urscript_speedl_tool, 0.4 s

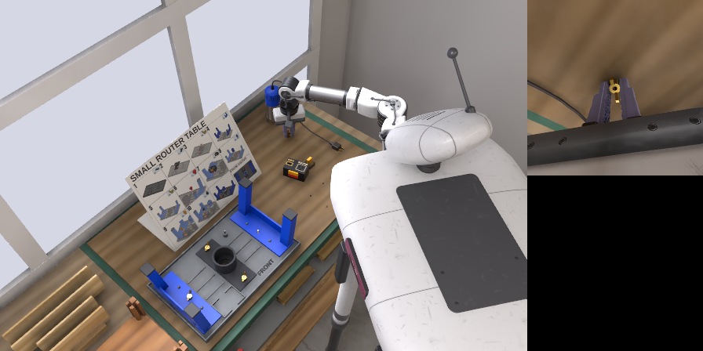R 43 1364 1292, -1 100 0, -98 -1 -18, 14. Base. Camera 1392, -3 78 62, 100 4 0

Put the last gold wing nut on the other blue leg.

speedl(in_tool([0.005, 0.005, -0.049, -0.01, -0.04, 0.00]), a=5)
rq_move(255)
set_base([0.000, 0.000, 0.000])
